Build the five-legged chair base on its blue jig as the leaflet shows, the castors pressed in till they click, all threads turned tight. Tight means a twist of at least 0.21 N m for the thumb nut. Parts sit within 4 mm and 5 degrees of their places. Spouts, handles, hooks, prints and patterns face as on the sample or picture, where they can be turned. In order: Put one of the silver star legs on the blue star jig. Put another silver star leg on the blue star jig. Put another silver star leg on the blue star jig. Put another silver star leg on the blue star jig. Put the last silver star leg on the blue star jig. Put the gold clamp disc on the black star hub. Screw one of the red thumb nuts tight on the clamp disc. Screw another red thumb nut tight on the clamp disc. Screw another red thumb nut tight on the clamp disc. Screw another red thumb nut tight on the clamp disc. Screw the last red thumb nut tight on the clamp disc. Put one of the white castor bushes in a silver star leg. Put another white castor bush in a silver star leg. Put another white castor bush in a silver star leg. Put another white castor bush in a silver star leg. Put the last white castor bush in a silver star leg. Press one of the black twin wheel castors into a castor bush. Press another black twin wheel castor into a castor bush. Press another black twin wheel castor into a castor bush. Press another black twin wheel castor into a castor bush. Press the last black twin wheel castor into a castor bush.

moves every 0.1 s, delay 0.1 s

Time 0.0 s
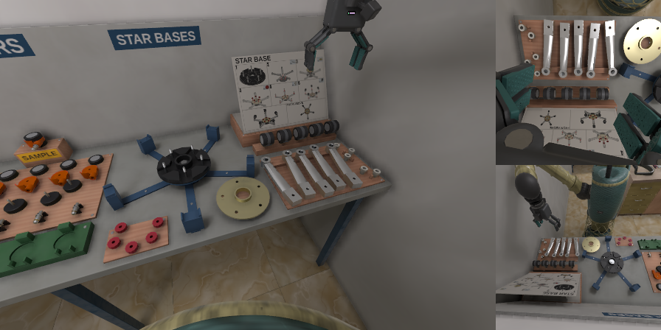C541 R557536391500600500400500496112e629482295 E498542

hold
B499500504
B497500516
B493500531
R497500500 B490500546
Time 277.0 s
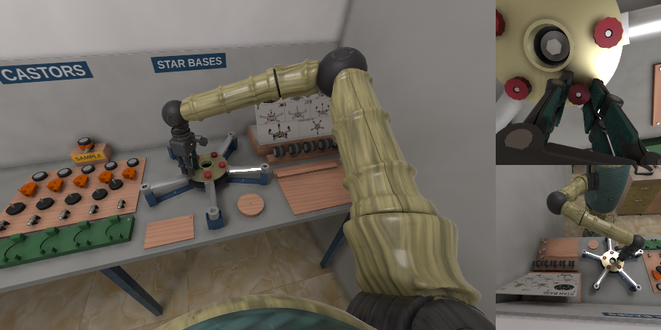C541 R446629396500600500456500410026e560536381 E476542

R500499498500551500500e496489497
R500499498500551500500e495487496
R500499498500551500500e494487496
R500499498500551500500e494488496
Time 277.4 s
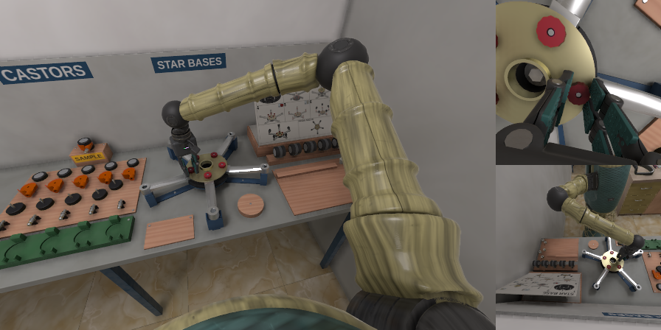C541 R446629396500600500405500468026e558531379 E476542

R499499498500551500500e494486495
R499499498500551500500e493486495
R499499498500551500500
R499499498500551500500e492484494
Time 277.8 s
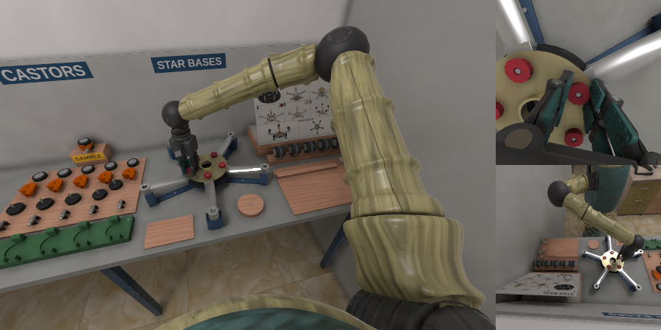C541 R446630396500600500410500544026e555524377 E476542

R499499498500551500500
R499499498500548500500e492485493
R499499498500531500500
R499499499500512500500
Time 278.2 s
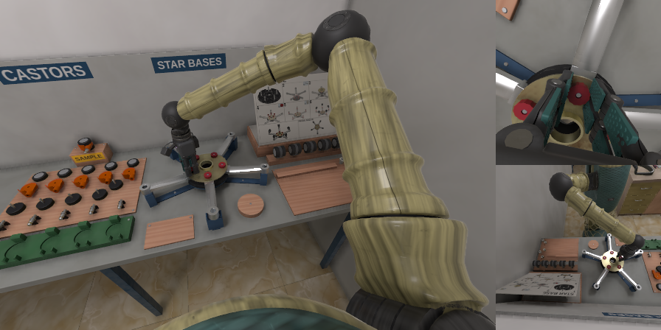C541 R446630395500600501451500587026e552519375 E476542

hold
hold
R499499499499513500500
R499499499499523501500e497493497
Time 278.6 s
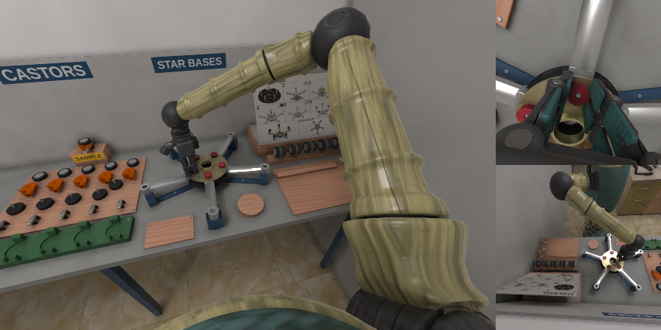C541 R446630395500600500457500590026e551518374 E476542

R499498499500517501500
hold
hold
R499498499500503500513
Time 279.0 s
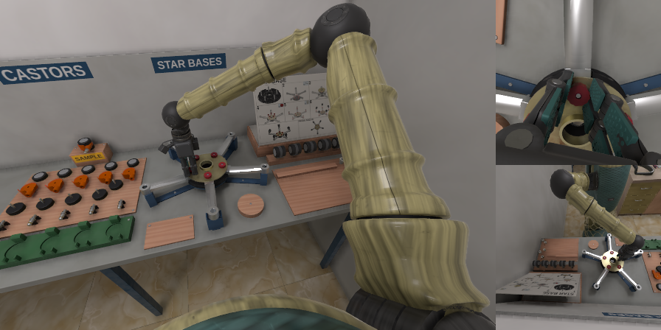C541 R446630395500600500473500596026e550517373 E476542

hold
hold
hold
R501499500
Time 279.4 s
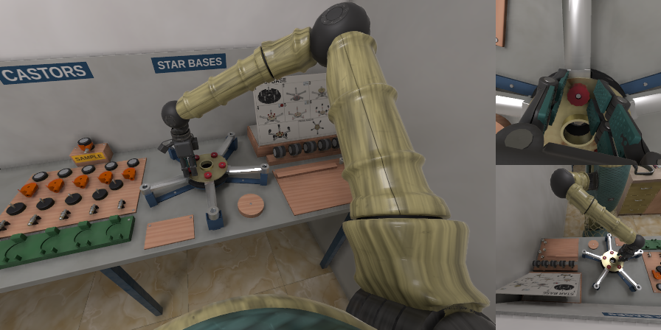C541 R445629395500600500475500597039e550516373 E476542

R501495500
R500489500
R499486499e504496498
R500488500
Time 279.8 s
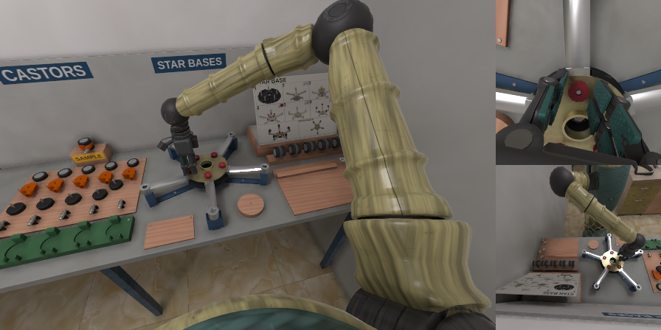C541 R446626395500600500475500597039e551515373 E476542

R500494500
R500498500
hold
hold
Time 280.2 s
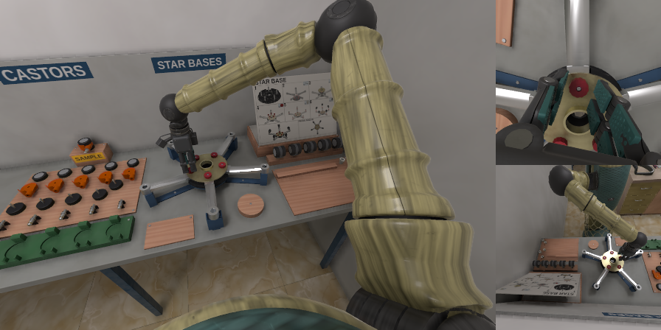C541 R446624395500600500475500597039e552514372 E476542

Re494492495
Re485478487
R499498499e478469482
Re475468479
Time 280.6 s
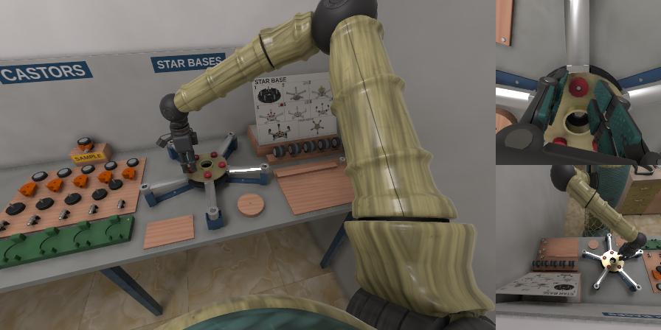C541 R446624395500600500475500597039e546506367 E476542

Re473470478
Re472472477
Re472474477
R499498500e471477476
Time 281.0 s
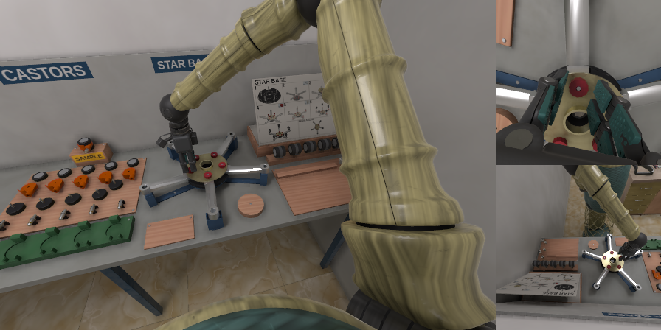C541 R446624395500600500475500597039e537496360 E476542

Re471480477
Re471482477
R500499500501500500500e471484476
Re471486477
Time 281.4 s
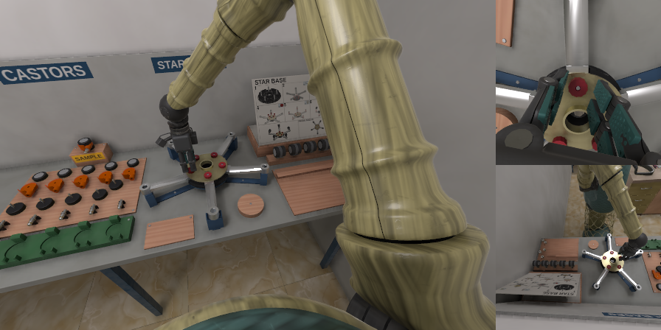C541 R446624395500600500475500597039e521486347 E476542

Re471488477
Re471491478
Re472493478
R500499500e471494478
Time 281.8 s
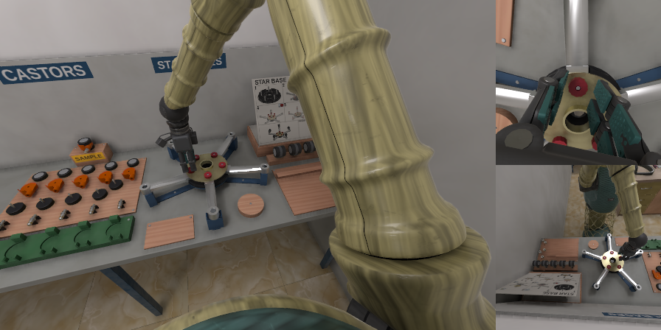C541 R446624395500600500475500597039e509481338 E476542

Re471495478
Re478497483
hold
hold
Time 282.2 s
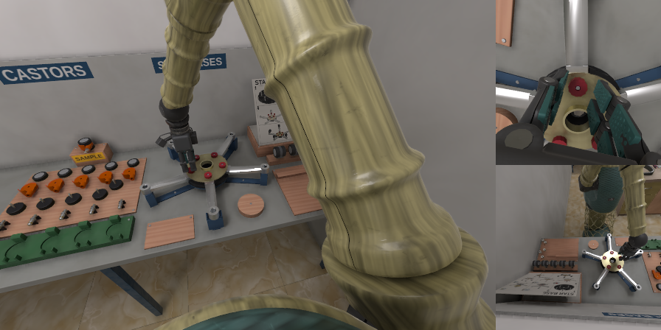C541 R446624395500600500475500597039e501480332 E476542

hold
hold
hold
R508495500500501500500
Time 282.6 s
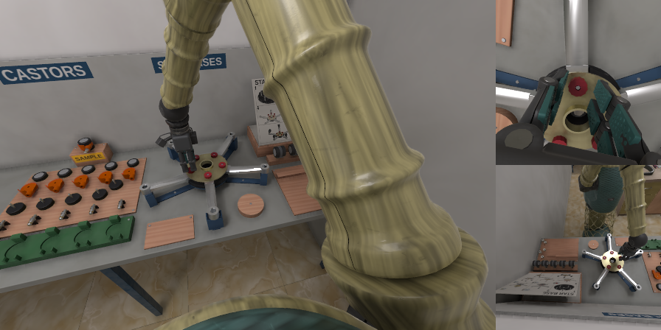C541 R446624395500600500475500597039e500480331 E476542

R519491499500503500493
R534492498501505500500
R546495497501506500500
R552498497500506499500
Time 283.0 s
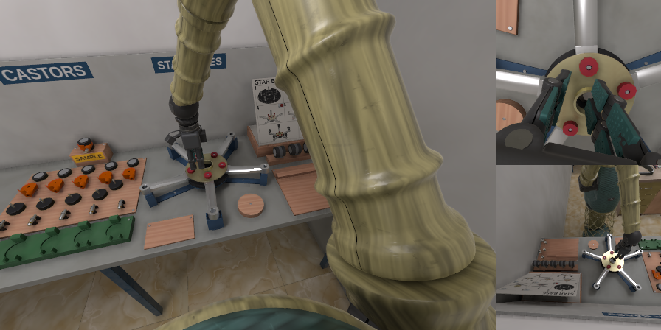C541 R460621395500600501482499598032e508474329 E476542

R553499497500506499500
R554500497500506499500e529488498
R553500497500505499500e530490499
R554501497500505499500e528491498
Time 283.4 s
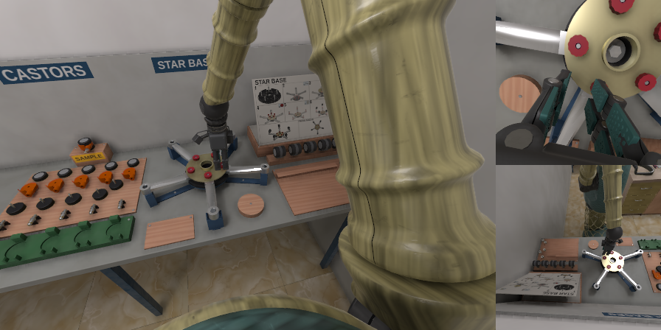C541 R480621393500600501490499599032e517470328 E476542

R554502497501506499500e527491498
R553502497501506500500e526492498
R554501497500506500500e526493498
R554501497500506499500e526495498
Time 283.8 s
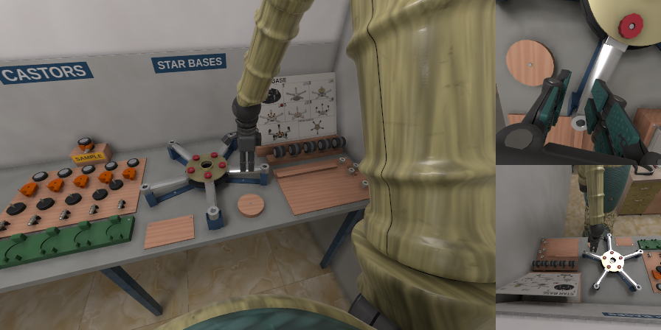C541 R504622392500600502499498600032e530466327 E476542

R554501497501506499500e527495497
R553501497501506499500e527496497
R553501497500506499500e526497498
R553502497500506499500e526498498
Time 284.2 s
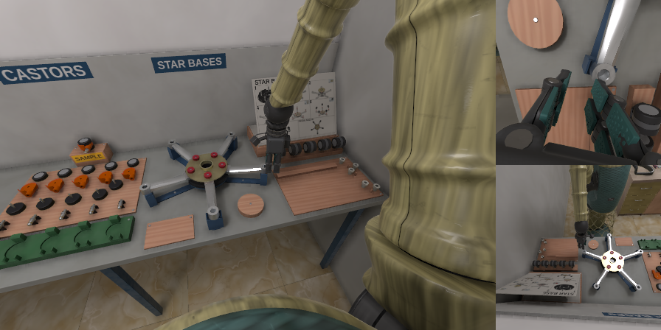C541 R528622391500600503508497600032e544464326 E476542

R553502497501506499500e526498497
R553501497501506499500e527498497
R553501497500506499500e527499497
R554501498500506499500e527501497
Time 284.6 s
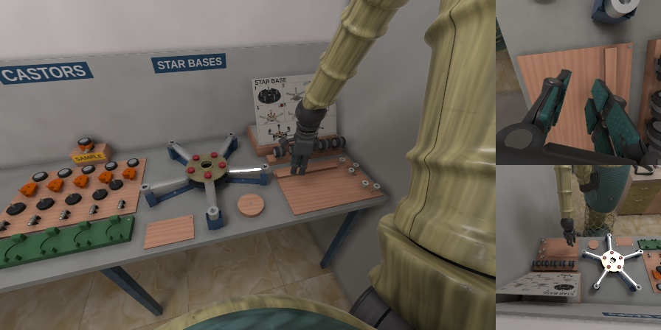C541 R552623389501600503517496598032e557463325 E476542

R555501498501506499500e528501496
R554501497501505498500e528501496
R554500497501506498500e528503495
R554500498501506499500e527503495
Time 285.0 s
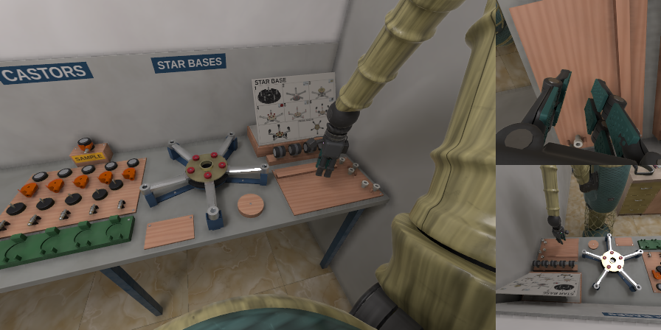C541 R576624388502600504525495597032e571464323 E476542

R554501498500506499500e527504495
R554501498500506499500
R554501498501506499500
R554501498501506499500
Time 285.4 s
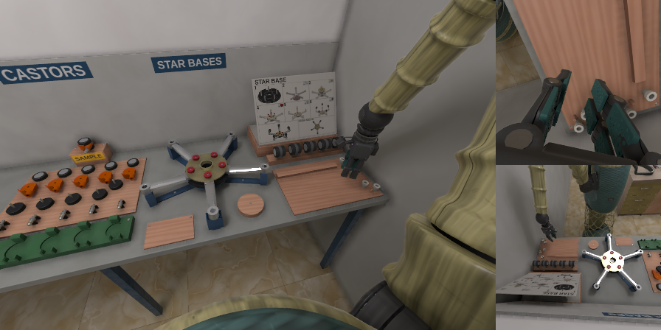C541 R603625387502600505536495593032e589466319 E476542

R553502498501506499500
R552504498501506499500e529509496
R548506498500506499500e527510498
R534508498500505499500
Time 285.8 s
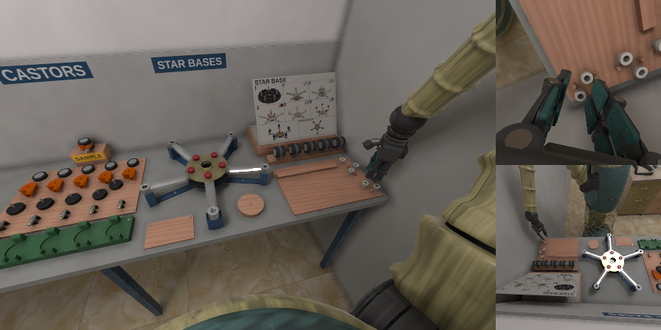C541 R625627386502600505544494590032e602471317 E476542

R520509499501503499500
R508504500501502499500
R502500500
hold
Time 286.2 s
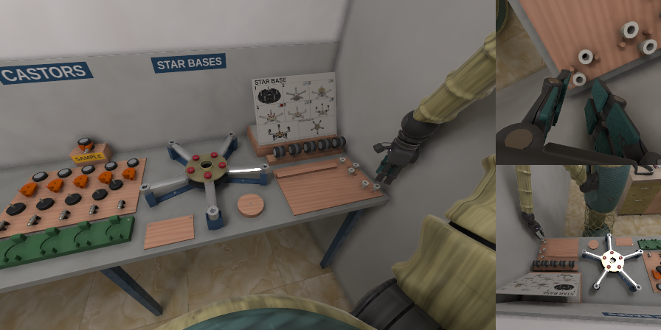C541 R631629385503600506547493588032e605473318 E476542

hold
hold
hold
hold
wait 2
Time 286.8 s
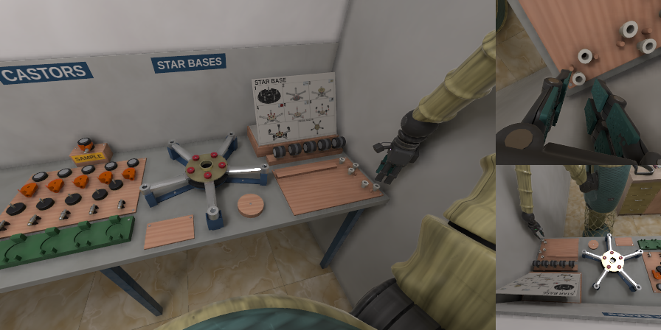C541 R631629385503600506547493588032e605473318 E476542

R499507500
R499515501
R500523503
R500526503
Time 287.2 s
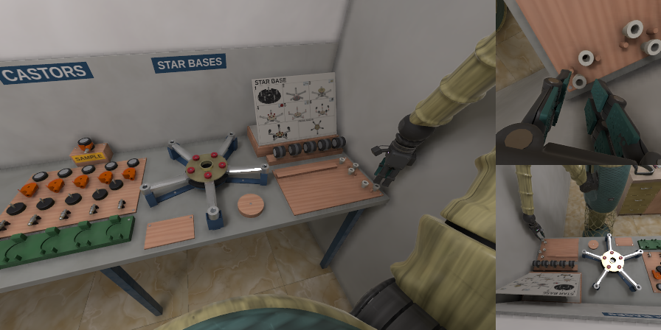C541 R631634386503600506547493588032e605475321 E476542

R500523501
R500515501500500500500
R499507500
hold
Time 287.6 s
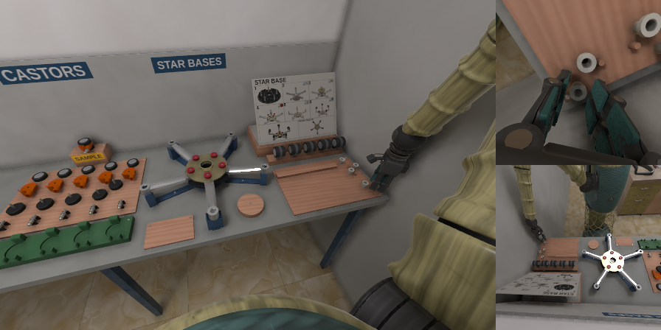C541 R631643387503600506547494588032e607481328 E476542

hold
R500499499500500500479
hold
R500499500
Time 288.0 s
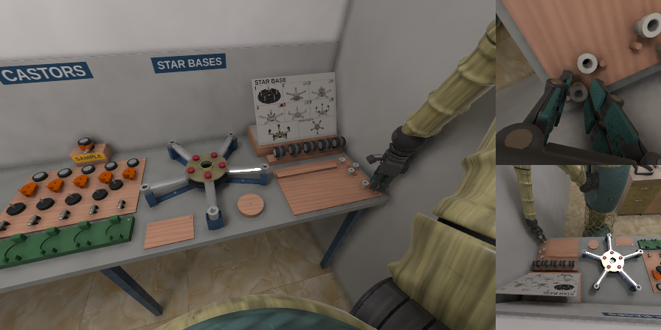C541 R631643387503600506547493588021e607481328 E476542

hold
R499498500
R499489499
R497479499500499500500e497488485
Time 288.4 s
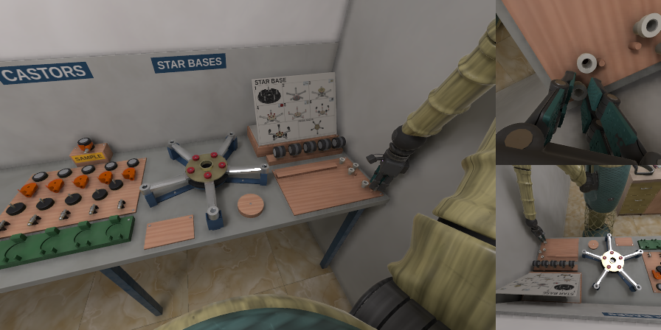C541 R631643387503600506547494588020e607481328 E476542

R486471502500496500500e491483482
R473468506500492500500e483480484
R460474510500488500500e479483491
R451482513500486500500e480488498
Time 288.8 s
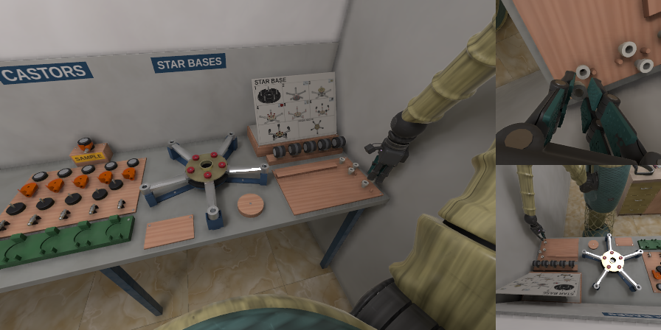C541 R623630389503600506539493592020e603474321 E476542

R449489514499485500500e481493503
R448492515499484500500e482496505
R447494515500484500500
R448494514501485501500
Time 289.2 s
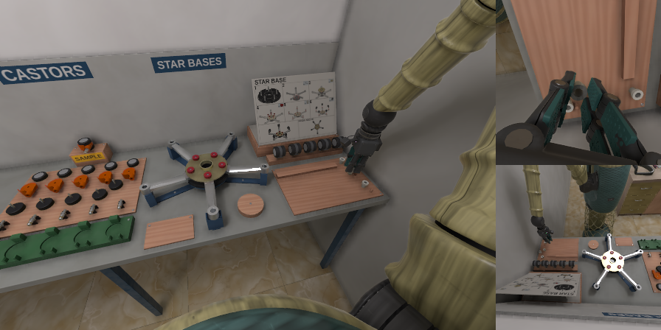C541 R600625395502600506516494598020e593470322 E476542

R448494514500484501500
R448495514500484501500
R447495515500484501500e487501509
R448495515500485501500e488502509
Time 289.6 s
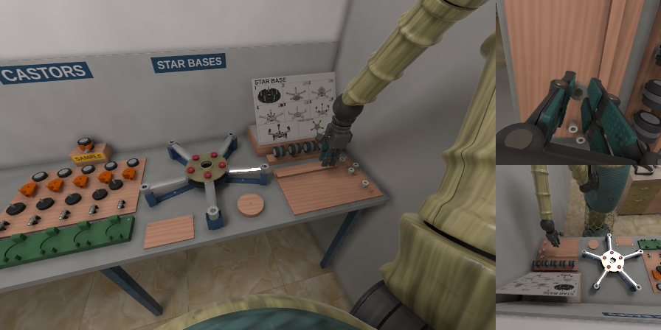C541 R574623402500600506489494599020e582469327 E476542

R448494515500485501500e487503510
R448495514500485501500e486504510
R448495514501484500500e485504511
R448494515501484500500
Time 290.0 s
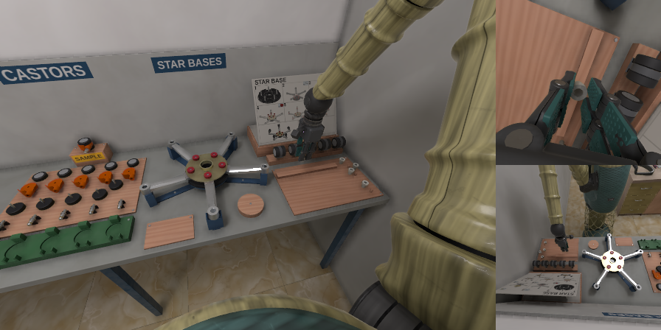C541 R554621408499600506469494595020e576470330 E476542

R448494514500485501500
R448495514500485501500
R448495514500485501500
R448495515500484501500e486511515
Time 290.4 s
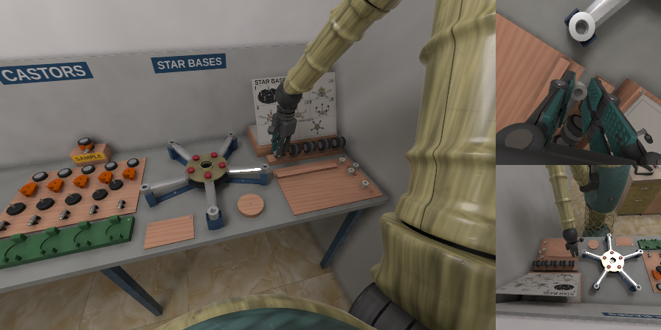C541 R531619414498600506447494585020e567472336 E476542

R449495515500484500500e487512515
R448495514500485500500
R448494514500485501500
R447494514500484501500
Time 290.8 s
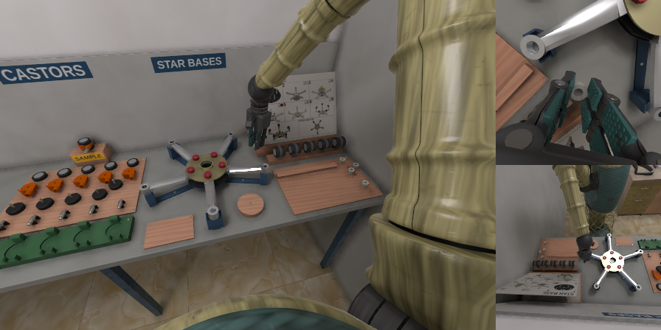C541 R508616420497600504429495570020e559477343 E476542

R448495514500484501500
R448495515500485501500e480516517
R448495515501485500500e479517517
R448495515501485500500
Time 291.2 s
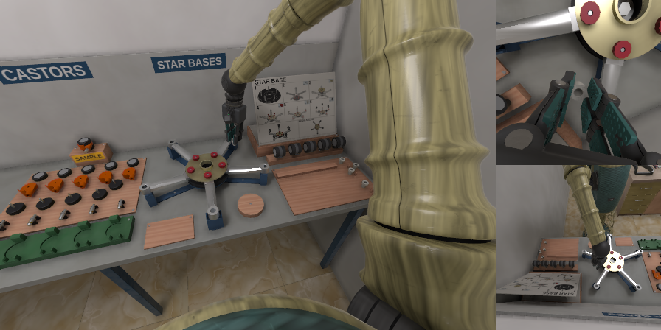C541 R485614427495600503414495551020e550483350 E476542

R447495514500484501500
R447494514500484501500
R449495514500485500500
R448495514500485500500
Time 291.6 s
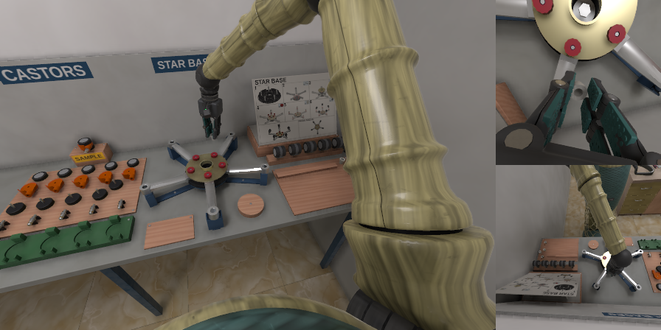C541 R462612434495600501404495529020e538492357 E476542

R447495514501485501500e471526513
R448495514501485501500e471527512
R449496514500484501500e466530511
R449497513500484500500e463532509
